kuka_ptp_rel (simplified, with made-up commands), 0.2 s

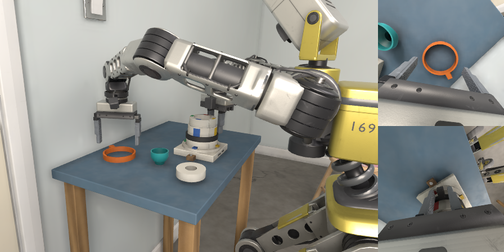R joints 97 44 -89 126 -82 91 14, 332 -130 70, 0 0 -100, -93 37 0, 32. L joints 108 10 -124 56 -57 76 -33, 570 100 55, 0 0 -100, 94 34 0, 110. Torso joints 226. Base. Camera 45 754 333, 39 -88 -27, -91 -41 4

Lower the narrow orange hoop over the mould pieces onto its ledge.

R: PTP_REL {A1 2.31, A2 1.80, A3 1.35, A4 0.07, A5 3.06, A6 1.62, A7 -1.43}
L: PTP_REL {A1 -1.90, A2 -0.16, A3 -0.41, A4 -0.03, A5 -0.88, A6 -1.82, A7 -0.15}
